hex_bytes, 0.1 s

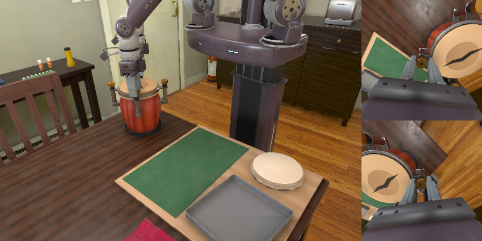R -186 382 1063, 0 100 0, -13 0 99, 27. L -175 380 854, 1 100 0, 19 0 98, 31. Base. Camera 597, -1 51 86, 100 3 0

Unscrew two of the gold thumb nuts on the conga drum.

7F87FF80381080197D8DC8008008008058059819BE800800800
